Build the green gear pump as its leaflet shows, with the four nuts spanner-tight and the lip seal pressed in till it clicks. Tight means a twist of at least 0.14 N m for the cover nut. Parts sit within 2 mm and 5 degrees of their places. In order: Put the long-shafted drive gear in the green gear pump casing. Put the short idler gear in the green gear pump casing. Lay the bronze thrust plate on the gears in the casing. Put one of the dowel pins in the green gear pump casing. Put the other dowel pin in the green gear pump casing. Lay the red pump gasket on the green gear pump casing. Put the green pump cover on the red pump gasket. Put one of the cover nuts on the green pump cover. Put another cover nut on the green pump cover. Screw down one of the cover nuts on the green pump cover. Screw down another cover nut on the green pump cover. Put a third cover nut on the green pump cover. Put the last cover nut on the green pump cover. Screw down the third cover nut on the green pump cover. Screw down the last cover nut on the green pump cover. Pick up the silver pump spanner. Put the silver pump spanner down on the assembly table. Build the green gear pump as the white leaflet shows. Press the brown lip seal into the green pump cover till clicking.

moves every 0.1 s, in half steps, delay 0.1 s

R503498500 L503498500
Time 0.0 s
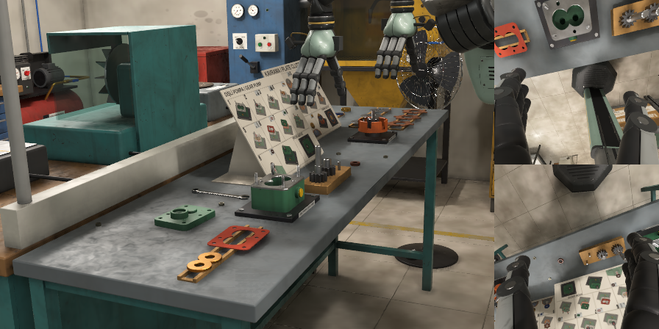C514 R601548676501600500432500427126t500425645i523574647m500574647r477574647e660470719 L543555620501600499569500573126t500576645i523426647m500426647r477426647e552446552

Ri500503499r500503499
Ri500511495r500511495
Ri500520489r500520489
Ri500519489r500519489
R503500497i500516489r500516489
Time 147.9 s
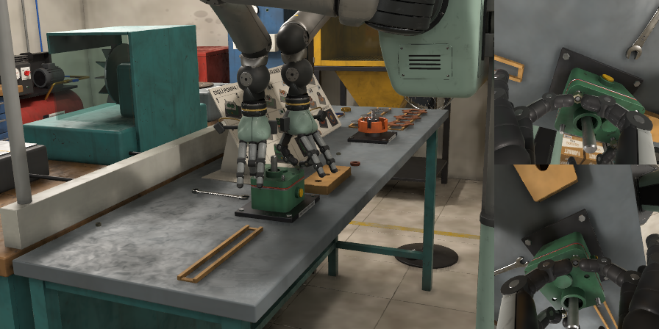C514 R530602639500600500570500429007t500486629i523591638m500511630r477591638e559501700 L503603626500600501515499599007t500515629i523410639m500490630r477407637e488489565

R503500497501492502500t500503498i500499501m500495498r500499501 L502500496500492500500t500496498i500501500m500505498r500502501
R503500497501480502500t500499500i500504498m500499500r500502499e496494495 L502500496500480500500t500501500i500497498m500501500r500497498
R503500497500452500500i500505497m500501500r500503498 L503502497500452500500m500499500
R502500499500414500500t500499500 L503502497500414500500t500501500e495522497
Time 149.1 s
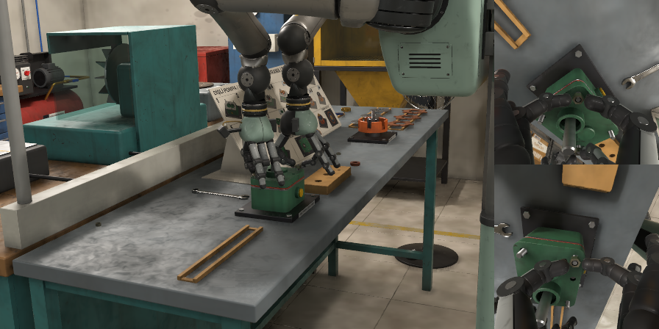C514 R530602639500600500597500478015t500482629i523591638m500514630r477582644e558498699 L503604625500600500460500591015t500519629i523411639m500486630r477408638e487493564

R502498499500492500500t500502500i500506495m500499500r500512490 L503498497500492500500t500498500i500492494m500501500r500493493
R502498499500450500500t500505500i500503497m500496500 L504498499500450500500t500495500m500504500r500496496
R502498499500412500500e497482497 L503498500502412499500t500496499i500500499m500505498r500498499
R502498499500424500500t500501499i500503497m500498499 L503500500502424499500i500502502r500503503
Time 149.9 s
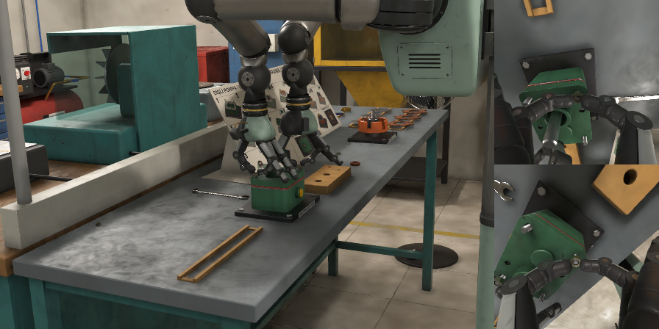C514 R530602640500600500598500520008t500485628i523598633m500511629r477598633e558496699 L504604626500600500425500566008t500515628i523401633m500489629r477404635e486497563

R503500497500598500500t500505498i500501500m500495498r500502499 L500500497500598500500t500495498i500504503m500506497
R502500499500598500500i500501499m500495498r500502498 L500500497500600500500t500494498i500506504m500507497r500501501
R502500499500590500500t500506497m500494497r500501499e501512502 L500500497500590500500t500494497i500506504m500508496r500502502e505490506
R503500497500558500500t500507497i500497502m500493496r500498501 L500500497498558501500t500493497i500505504m500509495r500503502e506486508
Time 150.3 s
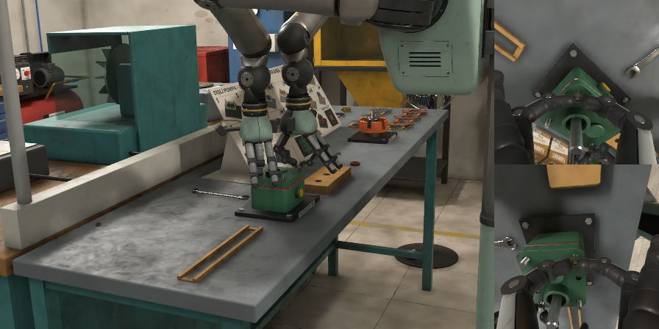C514 R530602639500600500587500450007t500486629i523596635m500511630r477596635e559500700 L504604626500600500489500599007t500514628i523407636m500489630r477403634e488491565

R503500497501520502500i500494504m500492496r500494504 L502500496i500505503m500510495r500503502
Rt500508496i500493505m500491495r500493505 L502500496500502500500t500492496i500505503m500511494r500504502
Ri500493504m500490495r500493504 Lr500506504
R503500497502496499500t500506497i500496503m500492496r500496502 L502500496500498500500t500494497i500502501m500509495r500504503
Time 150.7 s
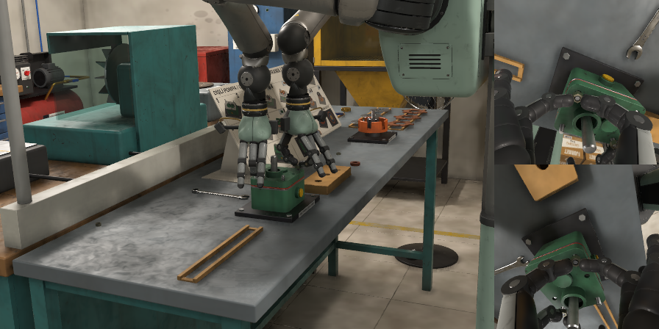C514 R530602639499600500570501429007t500486629i523592638m500511630r477591638e559500700 L504604626500600500515500599007t500514629i523413641m500489630r477408637e489489566

R504500499500486497500t500502499i500501499m500497499r500501499 L502500496500486500500t500498499i500499500m500503499r500499500
R504500499500470500500t500499500i500504497m500501500r500505497 L502500496500468500500t500501500i500498499m500499500r500496497
R504500499500434500500 L503500497500434500500
R504500499500406500500t500499500m500502500 L503500497500408500500t500501500m500498500r500499499
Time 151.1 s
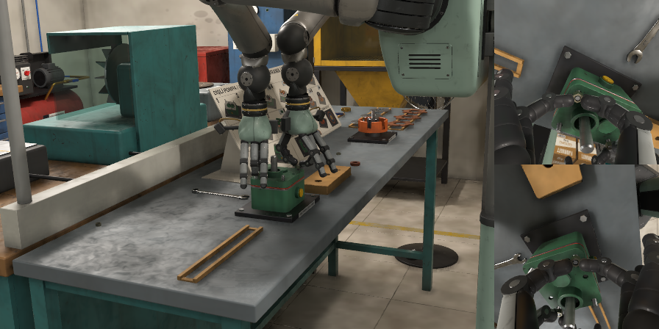C514 R530602639500600500578500437007t500486629i523590639m500511630r477590639e559500699 L504604625500600500503500600007t500515629i523413641m500489630r477408638e488490566

R500500497500432500500t500499500 L500500497503434500500t500501500m500498500r500499499
Rt500498500m500503500 L500500497501476502500t500502500m500497500r500499499
Rt500497500m500502500 L502500499500496500500t500503500m500498500r500499499
R503498497500500500500 L502498499r500499499
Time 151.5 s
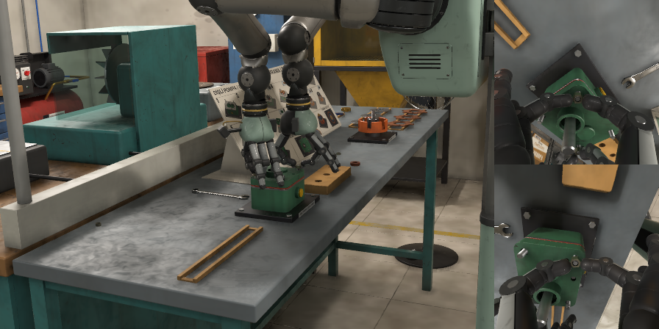C514 R530602640500600500597500478011t500484629i523592637m500513630r477592637e558498699 L504604625500600500460500592011t500516629i523412640m500487630r477412641e487494564

Rt500499500i500505497m500501500r500505497 L502498499
Rt500501500i500507495r500507495 Lt500499500i500494496m500499500r500490493
Rt500501500i500508494m500501501r500507494 Lt500499500i500490493r500488491
Rr500505496 L503498500i500489492m500499501
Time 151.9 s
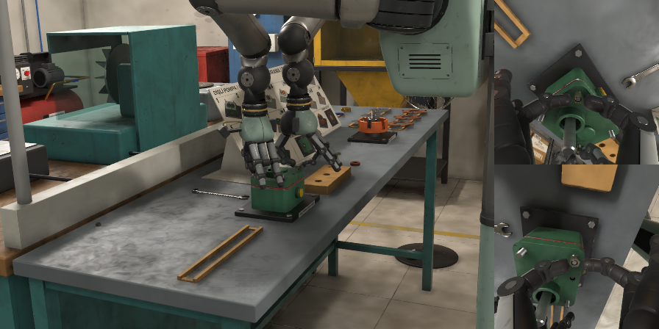C514 R531602639500600500597500478015t500482629i523596634m500514630r477597634e558498699 L504604625500600500460500592015t500518628i523411640m500486630r477414642e487494564

Ri500504497 Li500491493r500487489
Ri500502498r500506494 Lr500488490
Rr500504496 Li500497497
Li500498498
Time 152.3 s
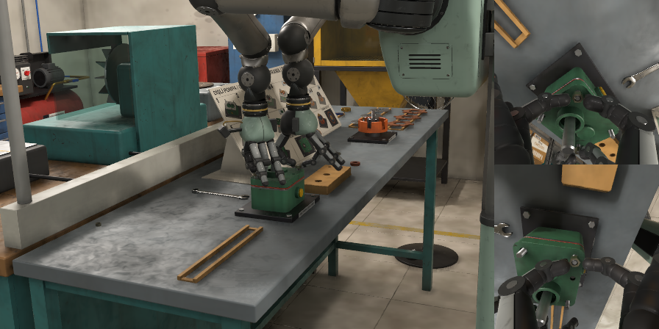C514 R531602639500600500597500478015t500483629i523602629m500515631r477600632e558498699 L504604626500600500460500592015t500517628i523399631m500485631r477403634e487494564

Ri500502498r500502498 Lr500496496
R502500499500474500500t500504500m500496500r500503497e496488495 L502498499500472500500t500497501m500504500
R500500500500426500500t500502499m500497498 L502498499500426500500t500495501m500505500
R500498500500414500500t500503498i500502498m500495497r500502498 L502498499501414502500t500499500m500501499r500497497e496520495
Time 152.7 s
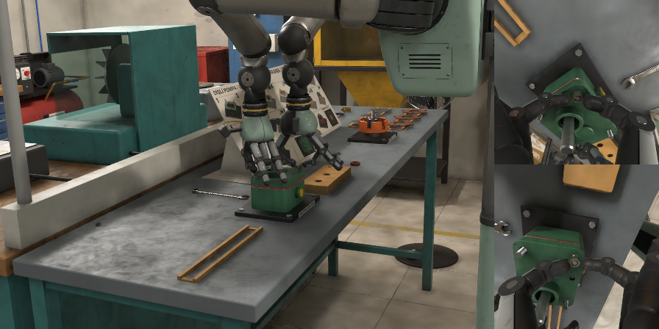C514 R531602639500600500598500480014t500483629i523599632m500515631r477599632e558497699 L504604626500600500458500591015t500517628i523398629m500485631r477400632e487495564

R502500499500438500500i500501499r500501499 L502500499501438502500t500497498i500502502m500505497r500498498
R503498497500490500500t500503499m500497499r500501499 L500500497500490500500i500504504r500499499
R503498497500550500500i500501499m500497499r500501499 L500498497500548500500i500506505r500499499
R503498497500588500500t500503499i500501499m500495499r500501499 L500498497500586500500i500503503r500499499
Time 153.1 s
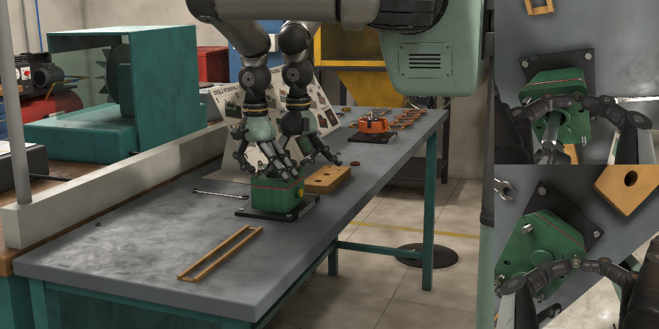C514 R530602640500600500597500526008t500485628i523598634m500511629r477597634e558495699 L504604626500600500422500562008t500514628i523399631m500488630r477402633e486497563

R503500497500598500500t500504498i500500499m500494498r500501499 L500500497498600501500t500497499m500505498r500499499
R502500499500596500500t500505498m500493497r500501499e500514500 L500500497498598501500i500502502m500506498r500499499e510472515
R500500497500598500500t500506497i500501499m500493496r500501499 L500500497499596498500t500496498i500502501m500507497r500499499
R500500497501576502500t500507497i500501499m500492496r500501499 L500500497499574498500m500508496r500499499
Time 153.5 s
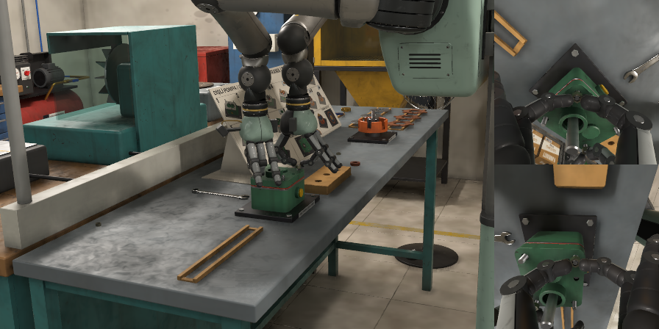C514 R530602640500600500590500457007t500485628i523594636m500510630r477595636e559499699 L504604626499600500480500598008t500514628i523402634m500489630r477405636e488492565

R502500499500538500500i500501499m500490495r500501499 L500500497500538500500t500495498i500501501m500509496r500499499
R502500499500508500500t500508496i500501500r500500499 Lt500494497i500499500m500509495r500499500
Ri500501500m500489494r500499500 Li500499499m500510495r500499500
Ri500499500 Lt500493496i500501501m500511494r500501500
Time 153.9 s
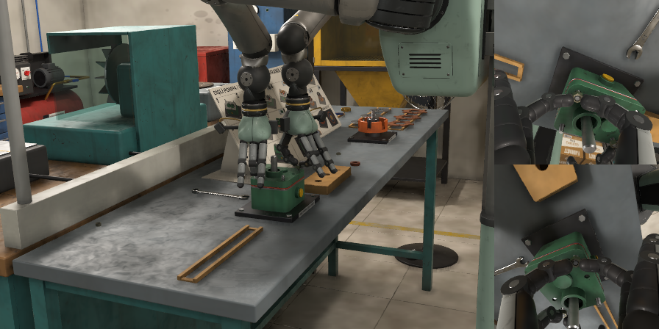C514 R530602639500600500570500429007t500486629i523591638m500511630r477591639e559500700 L504604626500600500515500599007t500514629i523407637m500489630r477407637e488489566

R502500499500492500500t500504498i500499501m500494497r500502499 L500500497500492500500t500496498m500506497r500501501
R502500499500480500500t500500499m500499500 L500500497500480500500t500499500i500500501m500501500
R502500499500452500500t500499500m500501500 L502500499500454500500t500501500m500499500
R502500499500414500500e495482494 L503500497500416500500r500498498
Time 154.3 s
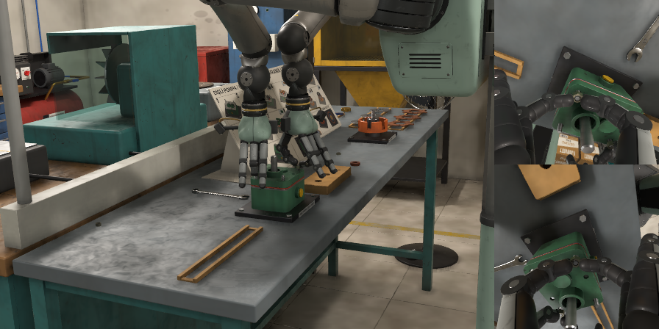C514 R530602639500600500573500432007t500486629i523589640m500511630r477588641e559500700 L504604626500600500510500599007t500514629i523407637m500489630r477410639e488490566

R502500499500418500500t500498500m500502500 L503500497501416502500t500502500m500498500
R503500497500458500500m500502500 L502500499501456502500t500502500m500498500
Rt500497500m500503500 Lt500503500m500497500
R502498499t500497500m500502500 Lm500498500
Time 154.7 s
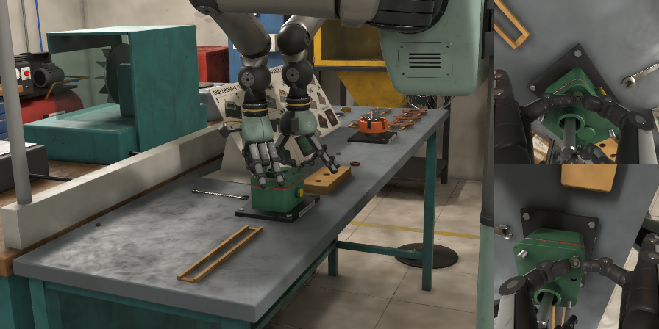C514 R530602640500600500597500476010t500484628i523590639m500512630r477590639e558497699 L504604625500600500461500592010t500516629i523408638m500488630r477411640e487494564

Li500497498r500494496
R500498497501474502500t500505501i500513490m500497501r500513490 L502498499502474499500t500495500i500489491m500504500r500485488
R500498497501426502500t500504499i500512490m500497499r500512490 L502496499502428499500t500497499i500490492m500503499r500486489e496516493
R502498499502412499500t500508497i500507494m500490495r500507494 L503498497500414500500t500492497i500495496m500510495r500493494
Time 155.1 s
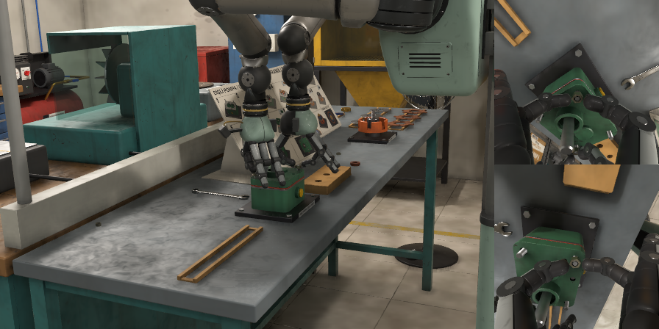C514 R530602640500600500599500485014t500482629i523593637m500514630r477593637e558497699 L504604626500600500452500588013t500517629i523405636m500486630r477407637e487495564

R503498500502440499500t500499500i500504496m500500501r500505496 L503498497500440500500t500501501i500497497m500499501r500495495
R502498499500490500500t500503499i500501500m500497499r500501499 L502498499500490500500t500497499i500499499m500504499r500498498
R502500499500552500500i500497502m500496498r500497502e501504504 L502498499500550500500i500501501m500504498r500502502
R502500499500588500500i500496504r500495504 L502500499500586500500i500501501r500505504
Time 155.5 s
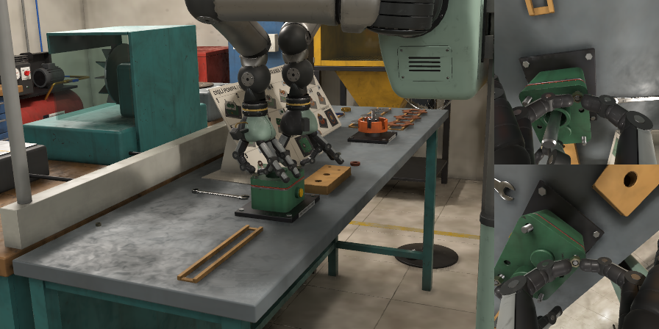C514 R530602640500600500597500526008t500485628i523601630m500511630r477602630e558496699 L504604626500600500422500562008t500515629i523400631m500489630r477399630e486498563

R502500499500596500500t500504499i500495504m500495498r500495504 L500500497500598500500t500496498i500501501m500506497
R503500497500598500500t500504498i500495504m500494497r500496503 L500500497498600501500i500502501m500507497
R502500499501598502500t500505498m500493497r500495504e500512500 L500500497498596501500t500495498i500503502r500505503
R502500499501576502500i500496503m500492496r500495504 L500500497500574500500i500503502m500508496r500506504
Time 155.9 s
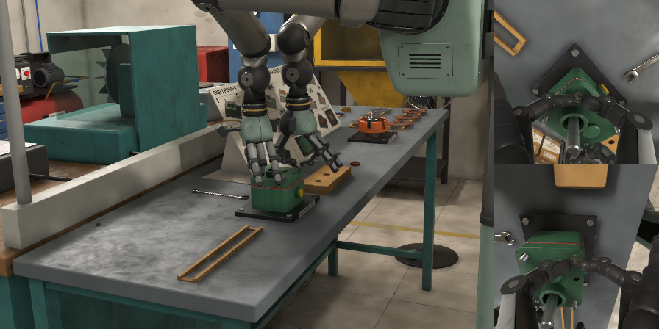C514 R530602639500600500594500466008t500485629i523597634m500511630r477596634e559499699 L504604626500600500471500596008t500515629i523401633m500489630r477404634e488492565

R500500497500536500500t500506497i500495503m500491496r500494504 L500500497500536500500t500494497i500506504m500509496
Ri500495503m500490495 Li500507505m500510495r500504503
Rt500507496i500495503r500496503 Lt500493496i500507504m500511494r500505503
R502500499i500493504m500489494r500494503 Li500507504r500506504
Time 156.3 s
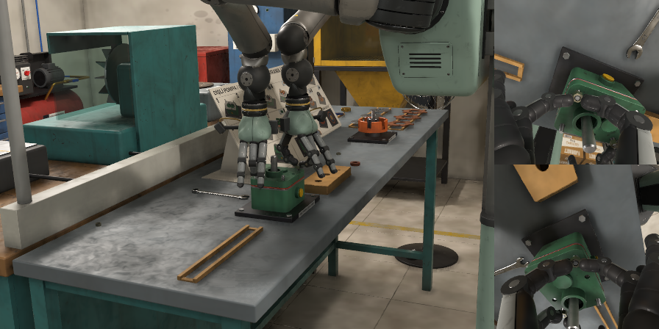C514 R530602639500600500570500429007t500486629i523590639m500511630r477589639e558500699 L504604626500600500515500599008t500514629i523408637m500489630r477410638e488489566

R502500499500492500500t500504498i500497502m500494497r500497501 L500500497500492500500t500496498i500501501m500506497r500501501
R502500499500480500500t500499500i500503498m500499500r500502499 L502500499500480500500t500500501i500496498m500501500r500497498
R502500499500452500500m500501500 L502500499500454500500t500501500m500499500
R502500499500414500500 L503500497500416500500
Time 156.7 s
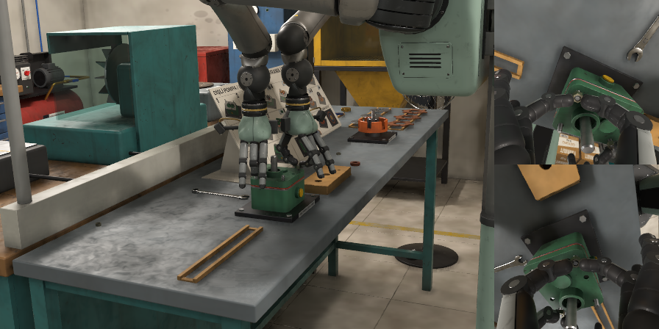C514 R530602639500600500575500434007t500486629i523587641m500511630r477586641e559500699 L504604626500600500508500600008t500514629i523411639m500489630r477412640e488490566

R502500499500416500500t500498500m500502500 L503500497503416500500t500502500m500498500e495522494
R503500497500456500500m500502500 L502498499501456502500t500502500m500498500
R503500497500490500500t500497500m500503500 L502498499500490500500t500503500m500498500
Rt500498500i500502499r500502498 Lt500501500i500496497m500498500r500496498
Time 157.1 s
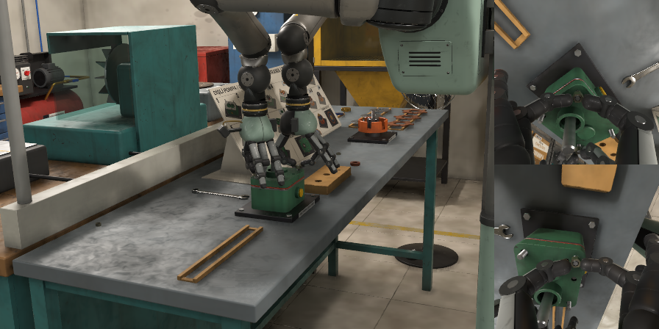C514 R530602640500600500597500476010t500484629i523590639m500512630r477589640e558498699 L504604625500600500461500592010t500516629i523409638m500488630r477410638e487493565

Li500493495m500498500r500492495
R500498497500474500500t500501500i500512491m500496500r500513490 L502498499500474500500t500495500i500490492m500503501r500489491
R499496498500426500500t500505499i500509493m500495498r500511492 L502498499501426502500t500497499i500493494m500503499r500493494
R500496500500412500500t500502500i500508493m500500501r500509493 L502498499501414502500t500493496i500500499m500511494r500499499
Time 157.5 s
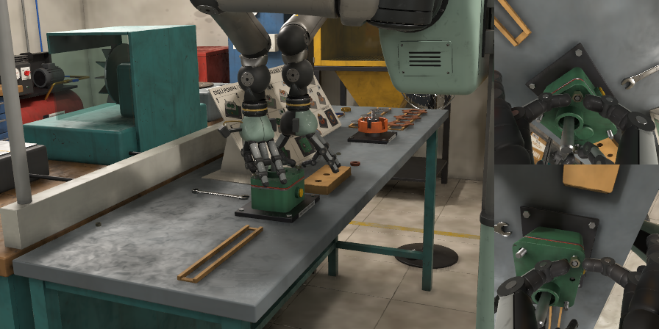C514 R531602640500600500599500485014t500482629i523594636m500514630r477594636e558498699 L504604626500600500453500588013t500516629i523402633m500486630r477403634e487494564

R502498499500440500500t500504501m500499501e499484498 L503500497500440500500t500498500i500498498m500500501r500497498
R503500497500492500500t500504498i500500501m500492496r500500499 L502500499500492500500t500497499i500499500m500505498r500499500
R503498497501550502500t500509495i500496503m500484491r500496503 L502500499500550500500t500493496i500502502m500512493r500505504
R503498497500586500500t500507496i500494505m500488493r500494505 L502500496500588500500t500490494i500506505m500517489e506470511
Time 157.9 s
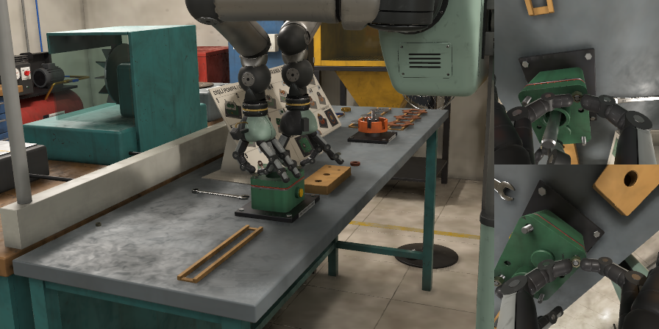C514 R530602640500600500597500525008t500486629i523602630m500511630r477601630e558495698 L504604626500600500422500562008t500514629i523399630m500488630r477398630e486498563

R503500497500596500500t500508495i500494505m500487493r500494505 L502498496500596500500t500491494i500506505m500516490r500507506
R500500497500600500500i500494505m500488493r500494505 L500500497498598501500i500506505m500516491r500504503
R500500497500598500500t500507496i500493505m500490494r500493505 L500500497498598501500t500491495i500507505m500514492r500503502
R502500499501576502500t500506496i500493504m500491495r500493504 L500500497500576500500t500492496i500507505m500513493
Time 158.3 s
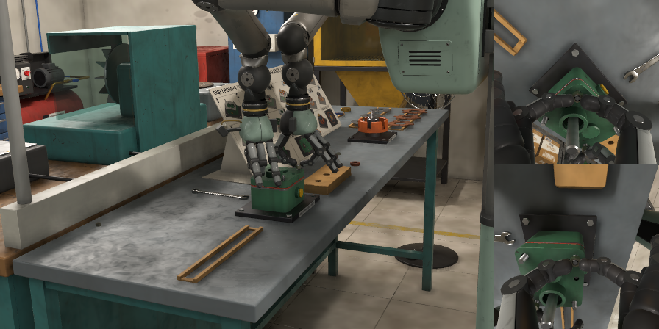C514 R530602639500600500590500457007t500486629i523595635m500510630r477595636e558499699 L504604626500600500480500598007t500514628i523405635m500489630r477408638e488492565

R502500499501534502500t500506497i500493504m500491496r500493504 L500500497500536500500t500493496i500507504m500511494r500502501
R502500499500508500500t500505497i500493504m500492496r500493504 Li500506504r500503502
Ri500493504r500493504 Lt500494497i500505503m500509495r500503502
Ri500493504m500493497r500493504 Li500505502r500503502
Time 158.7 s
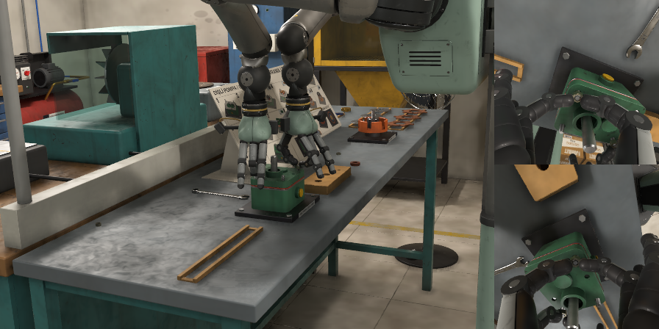C514 R530602639500600500571500429007t500486629i523586641m500510630r477586641e559501700 L504604626500600501515499599007t500514629i523413641m500489630r477411640e488489566

R502500499500492500500t500502499i500499501m500496499r500499501 L500500497500492500500t500497499i500501500m500505498r500501500
R502500499500480500500t500500501i500504498m500499500r500504498 L500500497500480500500t500500499i500497498m500501500r500498499
R502500499500452500500t500499500m500501500r500505497 L500500497500452500500t500501500m500499500
R502500499500414500500i500503498 L502500499500414500500t500501500
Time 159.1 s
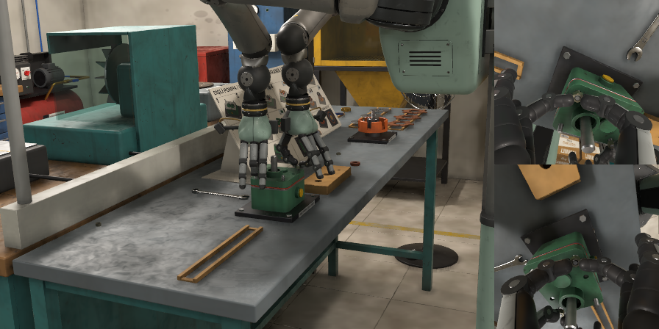C514 R530602639500600500575500434007t500486629i523583643m500510630r477583643e559501700 L504604626500600500508500600007t500514629i523416642m500489630r477413641e488490566

R502500499500416500500t500498500m500502500 L502500499502416499500t500501500m500498500
R502500499500456500500t500498500 L502500499500456500500t500502500m500498500
Rt500496500m500503500 Lt500503500m500497500
L504498499t500503500m500498500
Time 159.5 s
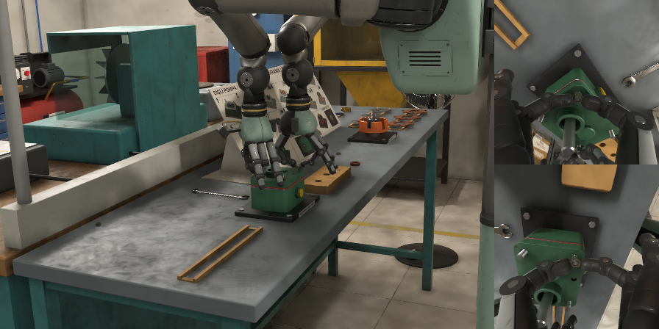C514 R530602640500600500597500476010t500484629i523586641m500512630r477586641e559499700 L503604625500600500461500592010t500515629i523414641m500488630r477411640e487494564

Rt500499500i500503498r500503498 Lt500501500i500494497m500498500r500496497
R503498497500474500500t500506500i500517488m500497500r500516488e496490495 L502498499503474500500t500495500i500484488m500504500r500486489
R502498499502426499500t500506498i500515490m500494497r500514490 L502498499503426500500t500495499i500487490m500506498r500488490
R502498499503414500500t500502500i500511491m500499500r500512491 L503498497501412502500t500498500i500492493m500500501r500490491
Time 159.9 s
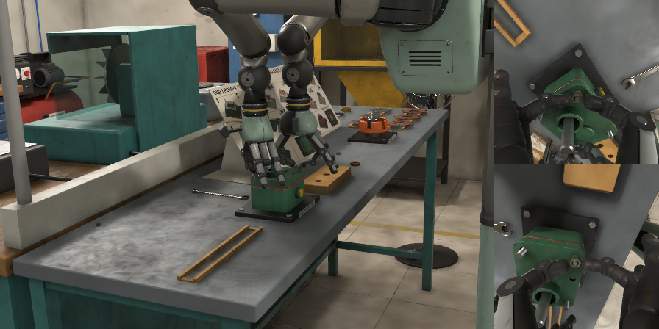C514 R530602640500600500598500480015t500482629i523588640m500514630r477588640e559499699 L504604626500600500458500591014t500518629i523409639m500485630r477410639e487495564

R503498497500438500500m500500501r500505496 L502498499501438502500i500494495m500500501
R503498500500490500500t500503498i500500499m500495498r500499501 L503498497500492500500t500496498i500496497m500507497r500500501
R503498500500550500500t500503498i500500499r500496504 L503498497500550500500t500491495i500501501m500515491r500504503e504482505
R503500497500588500500t500504498i500501500m500494497r500494505e501514502 L502500499500588500500t500489493i500506505m500517489r500506505
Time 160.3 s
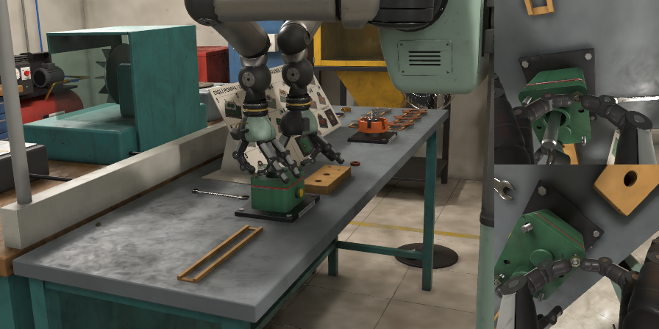C514 R530602640500600500597500526008t500485629i523598633m500511630r477602630e558497699 L504604625500600500422500562008t500515629i523400631m500489630r477399630e486498563

R503498497500600500500t500505498i500501500 L500500497497598500500t500490494i500507506m500515491r500506505
R500500497501600502500i500499500m500493497r500496503 L500500497497600500500t500491495i500507506m500513492r500506505
R502500499501598502500t500506497i500498502m500492496r500496503 L500500497500598500500t500492495i500506504m500512493r500507505
R502500499500576500500t500507497i500497502m500491496r500495504 L500500497500576500500t500493496m500510494r500507504
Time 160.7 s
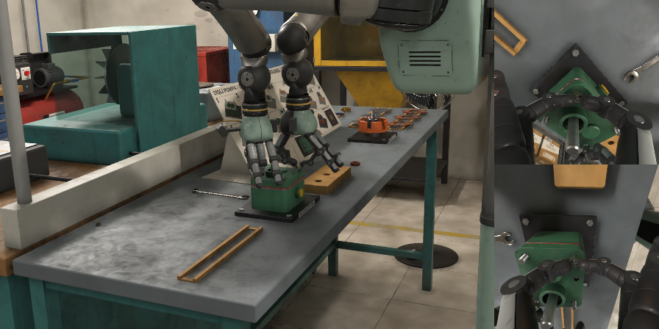C514 R530602639500600501590500457007t500485629i523597634m500510630r477596635e558500699 L504604626500600500480500598007t500514629i523406637m500489630r477405636e488492565

R502500499500536500500t500507496i500499501m500490495r500494504 L500500497500536500500t500494497i500502501m500509495r500507504
R502500499500510500500t500508496i500497502 Lr500507504
Rt500507496i500495504r500496503 L500500497500500500500t500495497m500508496r500507504
Rm500491495r500494503 Lm500507496r500507504
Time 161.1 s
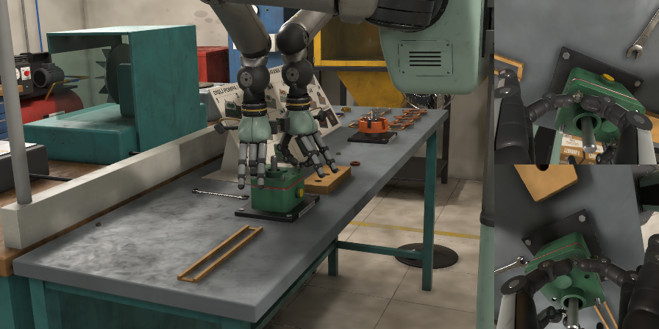C514 R530602639500600501570500429007t500486629i523594637m500510630r477590639e559502700 L504604626500600500514499599007t500514629i523415643m500489630r477414641e488489566

Rt500506497i500496503m500491496r500495503 Lr500506503
R502500499500492500500t500503498i500499500m500496498r500499500e496494498 L502500499501492502500t500497498i500498499m500504498r500501500
R502500499500480500500t500501500i500502498m500499500r500505497 L503500497501480502500t500499500i500499500m500501500r500496498
R503500500500452500500t500499500m500501500 L503500497500454500500t500501500m500499500
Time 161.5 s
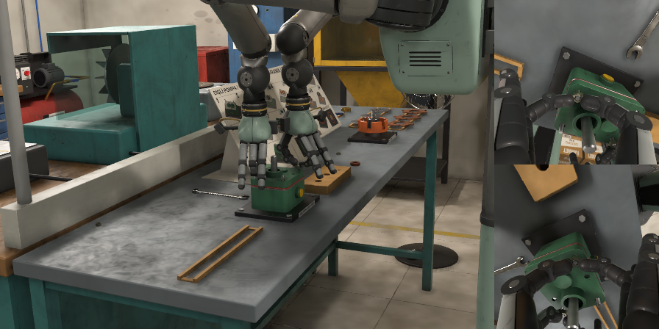C514 R530602639500600500571500430007t500486629i523589640m500510630r477585642e559501700 L504604626500600501512499599007t500514629i523416643m500489630r477421644e488489566

R503500500500414500500 L503500497500416500500
R503500497500416500500t500498500m500502500 L502500499500416500500t500502500i500501500m500498500
R502498496500456500500t500498500i500505497 L502498499500456500500t500502500i500499500m500498500r500499499
R502498496t500497500m500503500 Lt500503500i500496498m500496500r500497498
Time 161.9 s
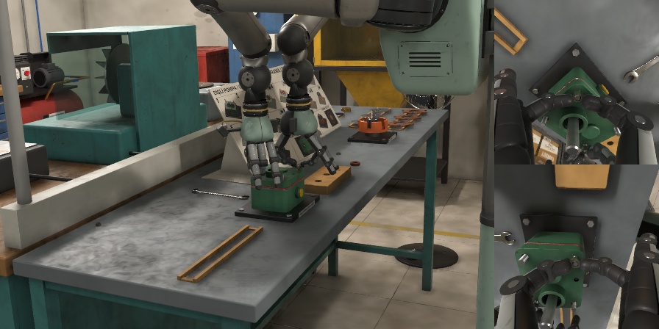C514 R530602640500600500594500467009t500485629i523587641m500511630r477589639e559500700 L504604625500600500470500595009t500515629i523415643m500489630r477416642e487494564

Rt500497500m500502500 Lm500497500r500497498
Rt500499500i500507495m500502500r500505497 Lt500501500i500491494r500490494
R502498499500474500500t500505500i500513490m500497501r500513490e496490495 L502498499503474500500t500495500i500485488m500504500r500483488
R500500500500426500500t500505498i500510491m500494498r500510492 L502498499503426500500t500497499i500487489m500503499r500486490
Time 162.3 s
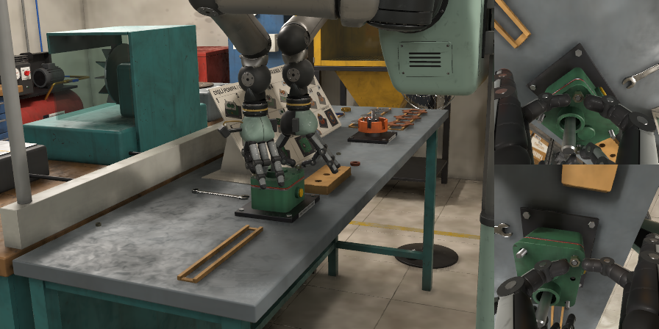C514 R531602639500600500597500477015t500482629i523591638m500514630r477591638e559499700 L504604625500600500460500592015t500518629i523411640m500485630r477412640e487494564

R500500500500414500500t500502500i500508493m500499500r500507494 L502500499500414500500t500492497i500494495m500510495r500496497
R502500499500438500500m500499500 L502500499500438500500t500501500i500495495m500501500r500497497
R502498499500492500500t500504498i500502498m500494497r500502498 L502498499500492500500t500497499i500496496m500504499r500499499
R503498497500550500500t500503499i500499500m500495498r500499501 L500500497500550500500t500492495i500499499m500512493r500503503
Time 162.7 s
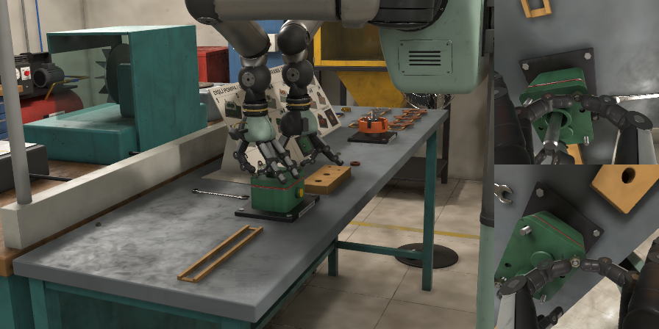C514 R530602640500600500596500528009t500485629i523600632m500511630r477600631e558497699 L504604626500600500420500560008t500515628i523402634m500489629r477400632e486499563

R503498497500586500500e501510502 L500500497500586500500t500487492i500502502m500519487r500506505e506470511
R502500496500596500500t500504498i500500499m500495497r500499501 L500498497498596501500t500489493i500504503m500518489
R500500497500598500500t500505498i500501499m500494497r500498501 L500498497498598501500t500489494i500505503r500506505
R502500499500600500500i500501499m500493497r500497502 L500498497500600500500t500490494i500505503m500516490r500507505
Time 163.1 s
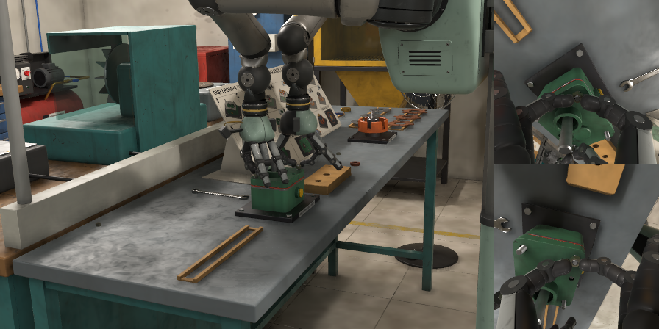C514 R530602639500600500597500476008t500485629i523595636m500510630r477599633e558499699 L504604626500600500461500592007t500514628i523405636m500489629r477404635e487493565

R502500499501578502500t500506497i500501499m500492496r500497502 L500500497500576500500t500491495i500507504m500514492
R502500499501538502500i500501499m500491496r500493505 L500500497500536500500t500492496i500507504m500513493r500505503
R502500499500508500500t500507497i500501500m500490495 Lt500493496i500507504m500511494r500505503
Rt500507496i500499500r500493504 Li500507504m500510494r500505503
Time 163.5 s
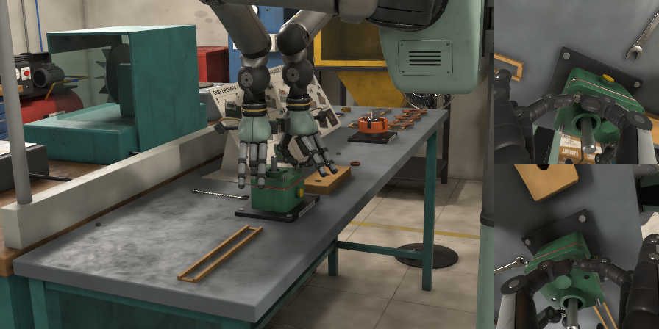C514 R530602639500600500571501430007t500485629i523592638m500510630r477595635e559502700 L504604626500600501513499599007t500514629i523412640m500489630r477410639e488489566

Ri500499501r500493504 L502500499500500500500t500494497i500506503m500509495r500505503
Rt500506497i500496503m500491496r500493504 Lm500508495r500504502
Rt500505497i500494504m500492496r500493504 Lt500495497i500503501
R502500499500492500500t500503499i500497501m500496498r500498501 L502500499500492500500t500497499i500501500m500504498r500501500
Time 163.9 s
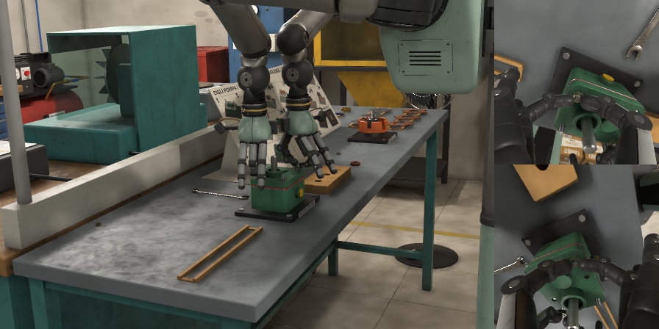C514 R530602639500600500570500429007t500486629i523590639m500510630r477586641e559502700 L504604626500600501514499599007t500514629i523420644m500489630r477417643e488489566

R502500499500480500500t500501500i500503498m500499500r500504498 L503500497500480500500t500499500i500498499m500501500r500498499
R502500499500454500500t500499500m500501500e496488498 L503500497500454500500t500501500m500499500
R502500499500416500500 L503500497500416500500
R502500499500416500500t500498500m500502500 L502500499501418502500t500502500m500498500
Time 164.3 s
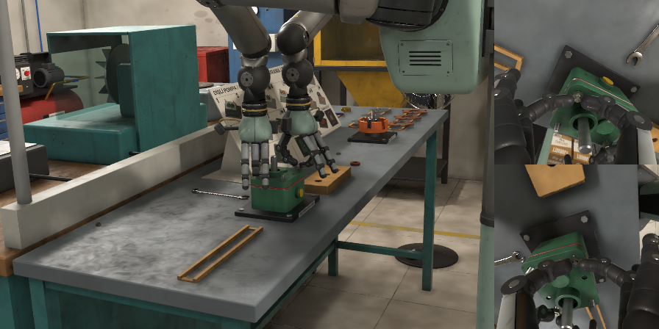C514 R530602639500600500582500442008t500485629i523590639m500511630r477586641e559501700 L504604625500600500497500600008t500515629i523420644m500489630r477416642e488491565

R503500497500456500500t500498500 L500500497501458502500t500502500
Rt500496500m500503500 L502498499500488500500t500503500m500497500
Lt500503500m500498500
R502498499 Lt500501500i500495497m500498500r500496497
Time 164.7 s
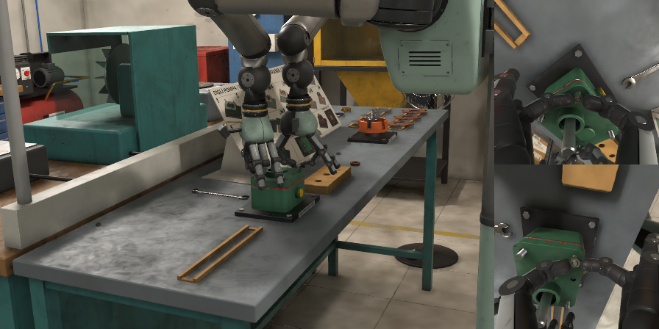C514 R530602639500600500597500478012t500483629i523591639m500513630r477587641e559499700 L504604625500600500459500591012t500517629i523419644m500487630r477416642e487495564

Rt500501500i500504497r500508495 Li500488493r500489493
Ri500508493m500501500r500511492 Lt500499500i500486492r500487491
Ri500508493r500510493 Li500488492r500488491
R502498499i500507494r500508493 Li500490492r500492494
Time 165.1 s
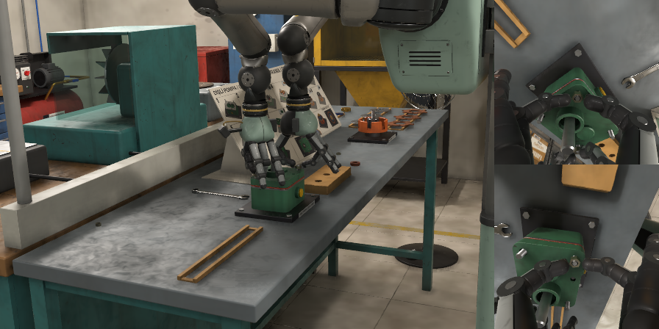C514 R531602640500600500597500477015t500482629i523594636m500515630r477594637e559499700 L504604626500600500459500591015t500518629i523409638m500485630r477406636e487495564

Ri500505496 Li500493494r500495496
R502498499r500504497 Li500495496
Ri500502498 Li500497498r500499499
R502498499500492500500t500502500i500501499m500498500 L500498497500492500500t500498500m500501500
